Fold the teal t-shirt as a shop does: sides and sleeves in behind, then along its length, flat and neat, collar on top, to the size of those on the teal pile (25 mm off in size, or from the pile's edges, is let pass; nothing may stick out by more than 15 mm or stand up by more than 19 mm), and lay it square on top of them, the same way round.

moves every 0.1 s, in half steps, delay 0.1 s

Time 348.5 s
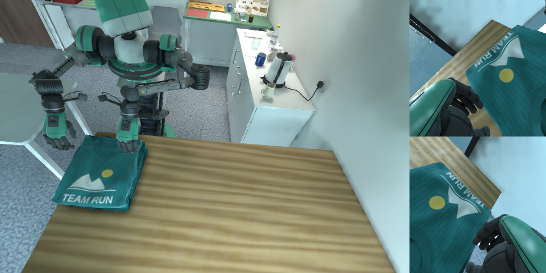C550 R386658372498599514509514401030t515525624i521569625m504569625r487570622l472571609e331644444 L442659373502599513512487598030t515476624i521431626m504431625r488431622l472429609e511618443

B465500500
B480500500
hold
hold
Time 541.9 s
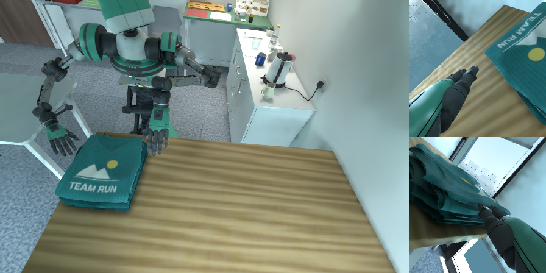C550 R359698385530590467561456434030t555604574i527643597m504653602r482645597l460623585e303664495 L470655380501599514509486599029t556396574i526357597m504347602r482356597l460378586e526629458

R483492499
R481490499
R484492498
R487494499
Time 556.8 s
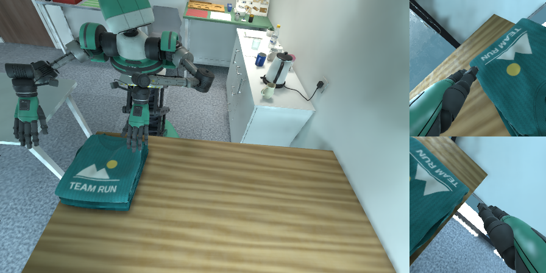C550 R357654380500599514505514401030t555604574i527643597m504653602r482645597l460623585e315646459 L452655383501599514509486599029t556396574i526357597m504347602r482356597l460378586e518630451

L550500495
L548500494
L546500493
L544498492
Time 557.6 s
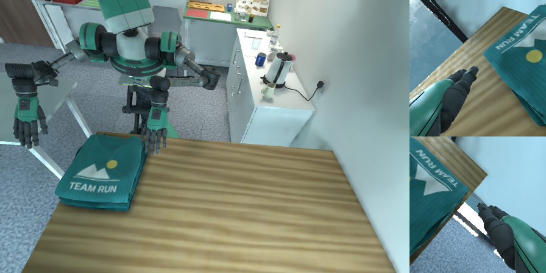C550 R357654380499599514504514401030t555604574i527643597m504653602r482645597l460623585e315646459 L469655380501599514509486599029t556396574i526357597m504347602r482356597l460378586e525631458

hold
hold
hold
hold
R499496508 L503496508
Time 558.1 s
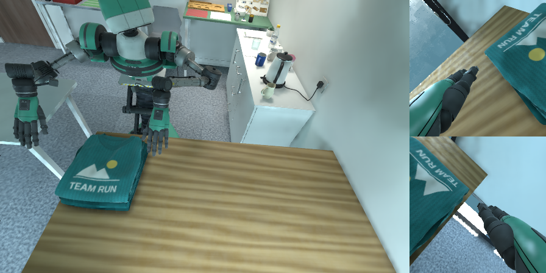C550 R357654380499599514505514401030t555604574i527643597m504653602r482645597l460623585e315646459 L470655380501599514509486599029t556396574i526357597m504347602r482356597l460378586e526631458

R498494516 L505492515e513490512
R495490524e483494515 L507490525
R493488527 L508488529
R494486530 L507488531
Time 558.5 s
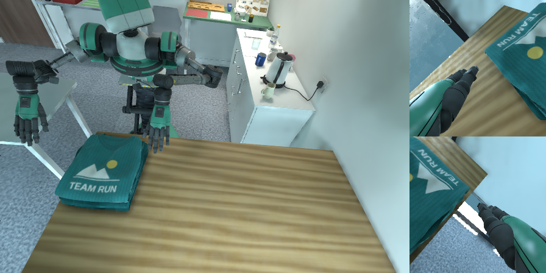C550 R356652384499599514504514401030t555604574i527643597m504653602r482645597l460623585e313645461 L471653384501599513509487599029t556396574i526357597m504347602r482356597l460378586e528629461

R495488533 L509488532
R493488532 L509488532
R493486532 L509486532
R493488532 L509486530
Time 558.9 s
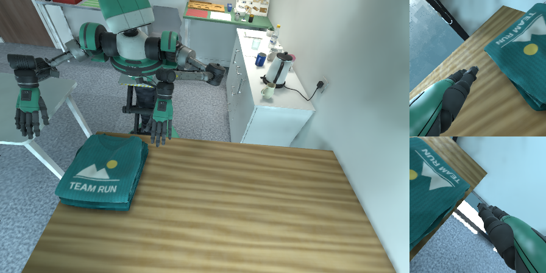C550 R355650390499599514505514401030t555604574i527643597m504653602r482645597l460623585e309644465 L473651390501599513509487599029t556396574i526357597m504347602r482356597l460378586e532629465

R494488530 L508488527
R494490526 L507490525502500501500
R496492520 L504492521
R498494510 L504494512
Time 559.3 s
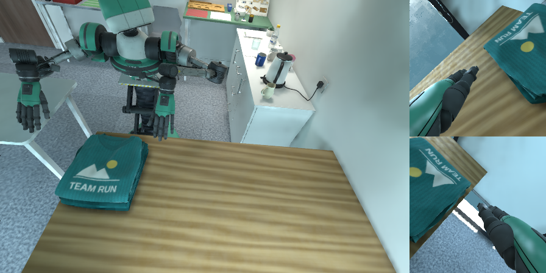C550 R354648396499599514505514401030t555604574i527643597m504653602r482645597l460623585e307644467 L474649396501599514509486599029t556396574i526357597m504347602r482356597l460378586e534628468

hold
hold
hold
Lt503502501i500502502
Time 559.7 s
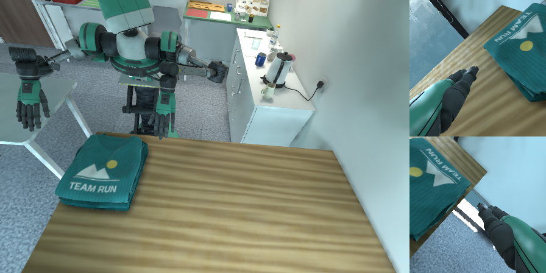C550 R354648396499599514505514401030t555604574i527643597m504653602r482645597l460623585e307644468 L474649396501599514509486599029t556396574i526357597m504347602r482356597l460378586e534628468

Lt518519511i499509510m500506506r500502503
Lt521548530i497522520m500517515r502510510l502503503
Lt501576544i495531523m500533520r504523519l505507508
Lt458592541i496524516m500535517r504530519l509514514
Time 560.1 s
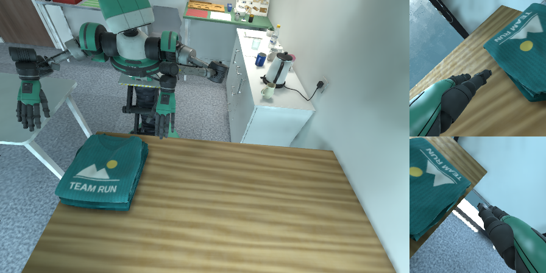C550 R354648396499599514505514401030t555604574i527643597m504653602r482645597l460623585e307644468 L474649396501599514509486599051t577436600i523377615m504363616r484365607l462380589e534628468

Lt441575523i498518509m500527509r503527514l510514513
Lt456545506m500516503r502517507
Lt481520497
Lt490507498l501502502
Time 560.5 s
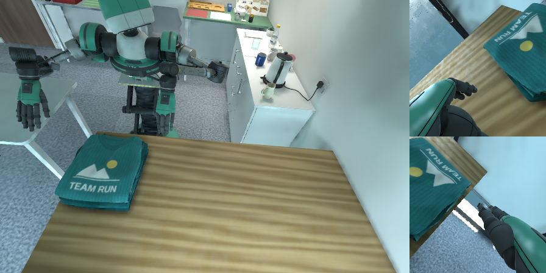C550 R354648396499599514505514401030t555604574i527643597m504653602r482645597l460623585e307644467 L474649396501599514509486599096t522510624i521394624m504392625r488392621l471394601e534628468

Rt504498501i499499502 Ll501501501
Rt519481512i498491510m500494506r500498503 Ll501501501
Rt522453530i496482517m500479516r502490510l502497504
Rt500424544i495473521m500467519r503482516l505493508
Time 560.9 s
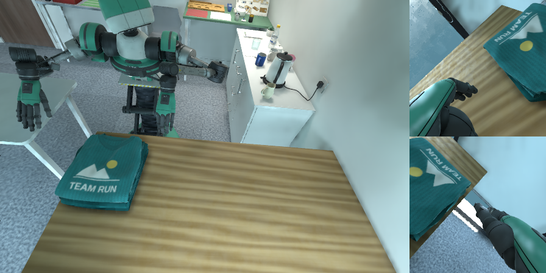C550 R354648396499599514505514401038t572588585i525635606m504646609r483643600l461622586e307644468 L474649396501599514509486599096t515512623i521394624m504393625r488393622l472396602e534628468

Rt457409541i496473517m500465515r504472518l509487513
Rt445426523i498479511m500475509r503477513l509485513
Rm500485504r502484508l506489509
Rt480479497r501489504l503493505
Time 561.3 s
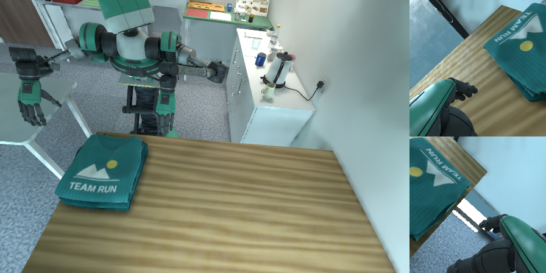C550 R354648396499599514505514401096t526496625i521607624m504610625r487614619l471607600e307644468 L474649396501599514509486599096t515512623i521394624m504393625r488393622l472396602e534628468

Rt489492498
hold
hold
hold
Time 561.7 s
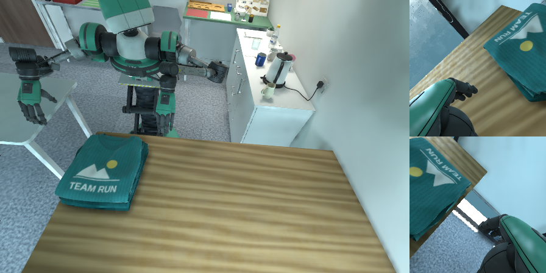C550 R354648396499599514505514401096t516488623i521606624m504607626r487607621l471604602e307644468 L474649396501599514509486599096t515512623i521394624m504393625r488393622l472396602e534628468

hold
hold
hold
hold
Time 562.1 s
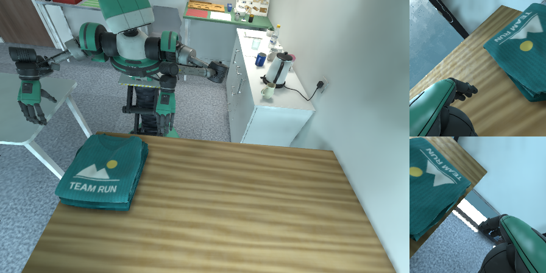C550 R354648396499599514505514401096t516488623i521606624m504607626r487607621l472604602e307644468 L474649396501599514509486599096t515512623i521394624m504393625r488393622l472396602e534628468

hold
hold
hold
hold
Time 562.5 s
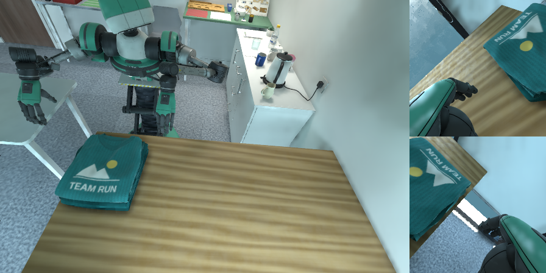C550 R354648396499599514505514401096t516488623i521606624m504607626r487607621l472604602e307644468 L474649396501599514509486599096t515512623i521394624m504393625r488393622l472396602e534628468

done
